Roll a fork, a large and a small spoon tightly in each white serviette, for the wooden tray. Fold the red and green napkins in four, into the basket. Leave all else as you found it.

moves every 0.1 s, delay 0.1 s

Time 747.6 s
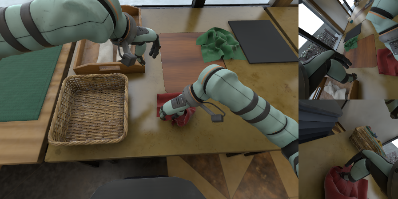C561 R524617298498600500401498487008t512524604i513553606m505537562e607596269 L506578328507600506428509431027t513480604i518441605m504441605e415546291 E497546

Rt501505500i501493500
Rt501506500i501493500
Ri501493499
Rt500505500i501492498
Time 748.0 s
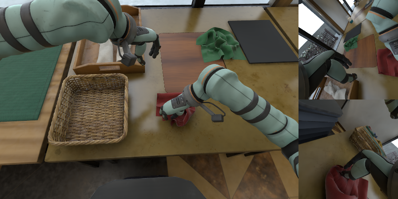C561 R524617298498600500401498487000t512529605i514546606m505537562e607596269 L506578328507600506428509431027t513480604i518441605m504441605e415546291 E497546

Rt500505500
Rt500506500
Rt500507500
Rt501508499
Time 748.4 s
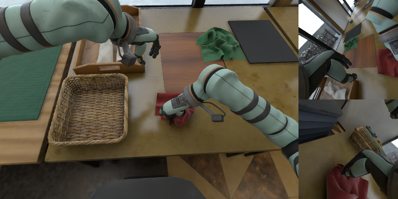C561 R524617298498600500401498487000t512532606i514541605m505537562e607596269 L506578328507600506428509431027t513480604i518441605m504441605e415546291 E497546

R500501500t501508498i500498499
Rt501510496i501492497m500500499
Rt502514494i502487495m500500497
R499500499t502518493i503484493
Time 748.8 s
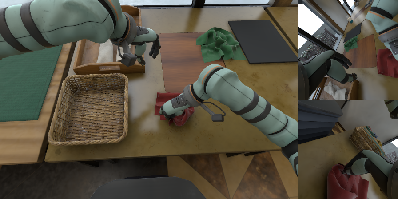C561 R525617298498600500401498487000t512534605i514541605m505537562e607596269 L506578328507600506428509431027t513480604i518441605m504441605e415546291 E497546

Rm500500497
Rm500500497
R500500499
Rt506516495m500500497
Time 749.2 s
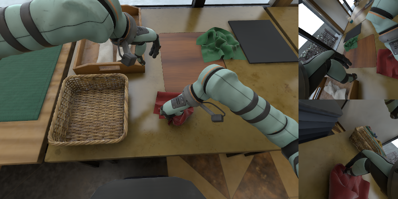C561 R524617298498600500401498487000t508537604i515539604m505537557e607596269 L506577328507600506428509431027t513480604i518441605m504441605e415546291 E497546

hold
Rm500500498
R500501500m500500498
Rm500500498
Rm500500498
Rm500501498
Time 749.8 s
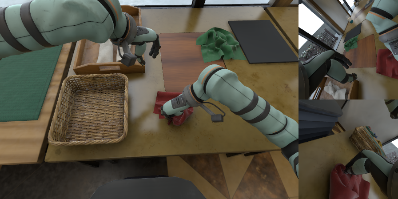C561 R524618298498600500401498487000t507538604i515539604m505538553e607596269 L506578328507600506428509431027t513480604i518441605m504441605e415546291 E497546

hold
hold
R500501499
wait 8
R500498499
R500495499
R500493500
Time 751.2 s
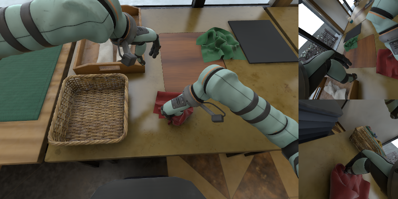C561 R525617298498600500401498487000t507538604i515538604m505538553e608595269 L506578328507600506428509431027t513480604i518441605m504441605e415546291 E497546

R501491499
R501491499
R500491499
R500492499500500499500 L499499499
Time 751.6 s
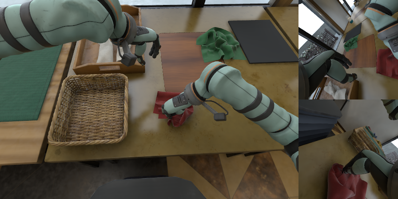C561 R525614298498600500401498487000t507539604i515538604m505538553e608593271 L506577328507600506428509431027t513480604i518441605m504441605e415546291 E497546

R501493499
R500495499t506498500i499504501m500499502
R500497499m500498505
Rt506499500m500499506
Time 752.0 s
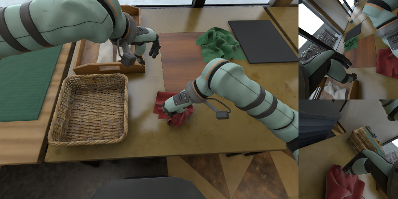C561 R525612298499600500401499487000t507537604i515540604m505538554e609592272 L506578328507600506428509431027t513480604i518441605m504441605e415546291 E497546

Rt506507498i501495498m500500502
Rt505506499i500497499
R499498499500501500500t505501500i500502501m500500499
R499497499500501499500t504491500i499511501m500499503
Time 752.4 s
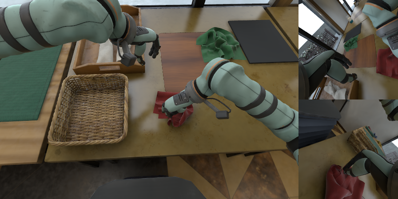C561 R525612298499600500401499487000t508536604i514541605m505537557e609592272 L506578328507600506428509431027t513480604i518441605m504441605e415546291 E497546

R500496499500501498500t504486500i499516501m500500505
Rt503487500i499514500
R499497499501501499500m500500502
R499496499501502498500m500500501
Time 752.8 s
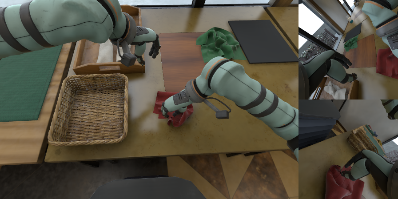C561 R525611298501600500401501488010t512524604i513555606m505537562e609591273 L506578328507600506428509431027t513480604i518441605m504441605e415546291 E497546

R499496499i499501500
R500497500500501499500
R500498499
hold
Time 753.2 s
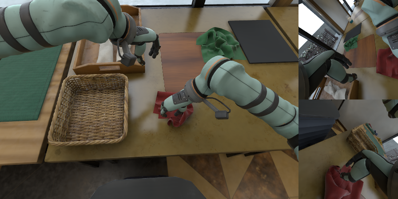C561 R525610298503600500400503491013t512522604i513557605m505537562e609589274 L506578328507600506428509431027t513480604i518441605m504441605e415546291 E497546

hold
hold
R497500501500504500500t501496500i500505500
R494502503500507500500
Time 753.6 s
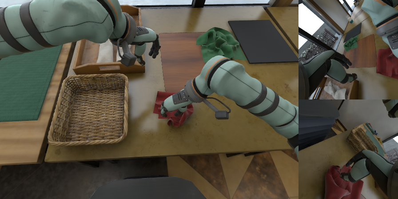C561 R525611298503600500400503493014t512521604i513558606m505537563e609590274 L506578328507600506428509431027t513480604i518441605m504441605e415546291 E497546

R493503503500509500500i500504500
R494503502500509500500
R497503501t500499500
R499503500i500499500
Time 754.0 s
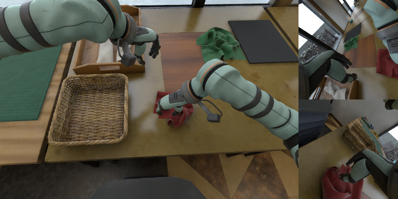C561 R523613300503600500400503504019t513518604i513562606m505537563e607592273 L506578328507600506428509431027t513480604i518441605m504441605e415546291 E497546

R500503499e497507496
R500503499
R500503499
R500503499
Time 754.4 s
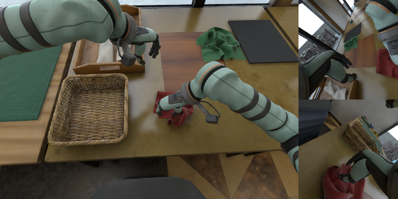C561 R523614300503600500400503504019t513517604i513561606m505537563e606594272 L506577328507600506428509431027t513480604i518441605m504441605e415546291 E497546

R500503499
R500503499
R499503499
R499503499
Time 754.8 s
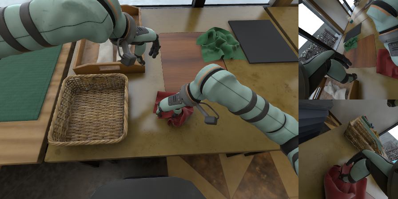C561 R523616300503600500400503504019t513517604i513561606m505537563e606595271 L506577328507600506428509431027t513480604i518441605m504441605e415546291 E497546

hold
hold
R500499499
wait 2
R500500499
hold
R500501499
hold
Rt500500501
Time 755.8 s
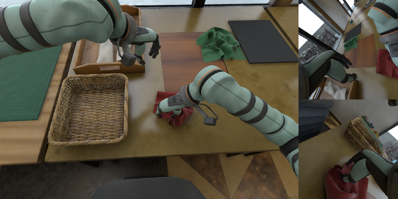C561 R523617300503600500400503504019t513517605i513561606m505537563e606595271 L506578328507600506428509431027t513480604i518441605m504441605e415546291 E497546

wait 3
Rt500505500i500495500
Rt500507500i500494500
Ri500494500
Rt500507500i500494500
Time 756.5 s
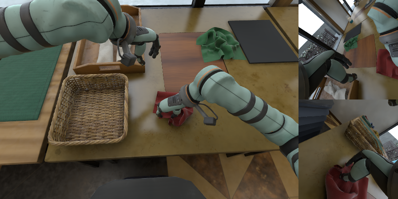C561 R523617300503600500400503504014t512520605i513557606m505537563e606595271 L506578328507600506428509431027t513480604i518441605m504441605e415546291 E497546

Rt500507499i500494500
Rt501507499i501494500
Rt501507499i501493499
Ri501493500
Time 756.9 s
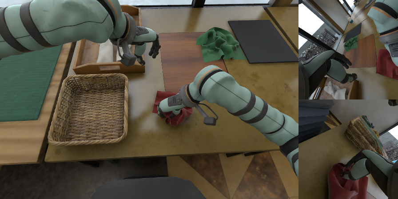C561 R523617300503600500400503504005t512526605i513550606m505537563e606595271 L506578328507600506428509431027t513480604i518441605m504441605e415546291 E497546

R499500499t500505500
Rt500505500i500494499
Rt500506500i501492498
R500501500t501504499i501495499
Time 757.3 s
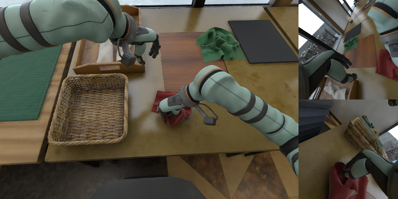C561 R523617300503600500400503504000t512528605i514545606m505537563e606595271 L506578328507600506428509431027t513480604i518441605m504441605e415546291 E497546

Rt502510497i502490497m500500498
Rt502516494i503485494m500500497
Rt502517494i503485493
Rt502518494i503485493m500500497
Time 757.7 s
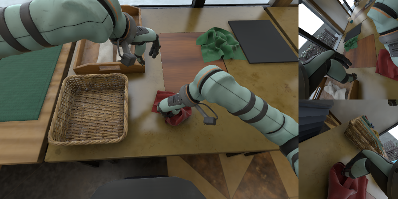C561 R523617300503600500400503504000t513530605i514541605m505537560e606595271 L506578328507600506428509431027t513480604i518441605m504441605e415546291 E497546

hold
Rm500500497
hold
Rm500500497
hold
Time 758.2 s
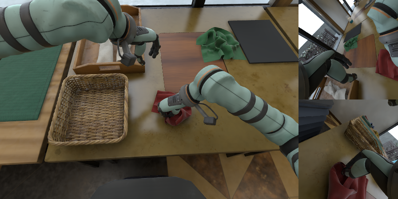C561 R523617300503600500400503504000t513530605i514542605m505537556e606595271 L506577328507600506428509431027t513480604i518441605m504441605e415546291 E497546

Rm500500498
R499500499m500500498
hold
R500501499m500501498
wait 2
R500497499
R500493499
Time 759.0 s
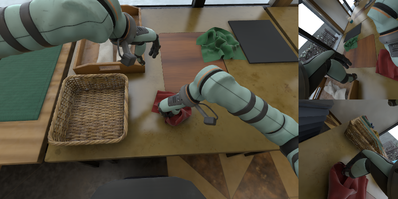C561 R523617300503600500400503504000t512531605i514542605m505538552e606595271 L506577328507600506428509431027t513480604i518441605m504441605e415546291 E497546

R501491499
R501490499500501501500
R501489499
R501490499
